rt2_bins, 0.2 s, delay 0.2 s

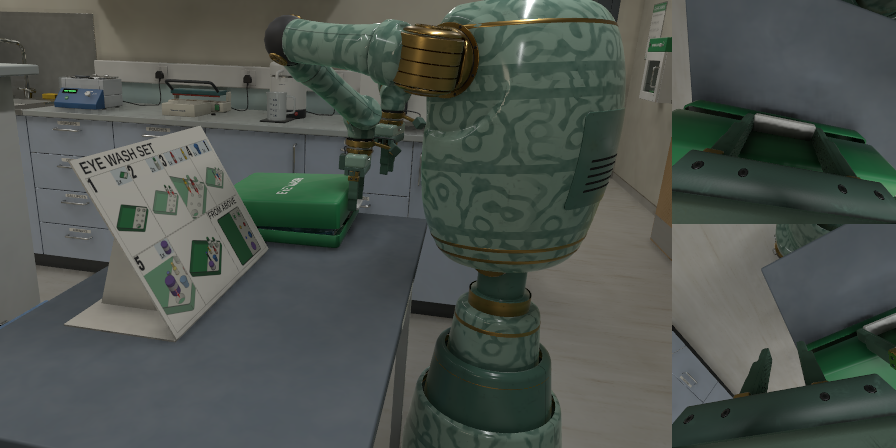R 434 -138 948, 3 1 -100, -36 93 0, 36. L 387 34 895, 2 3 -100, -55 84 1, 80. Base. Camera -503 1025 1249, 66 -69 -30, -71 -70 3

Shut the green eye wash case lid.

0 128 128 128 128 128 128 172 128 128 128 128 128 128 77 128 128 128
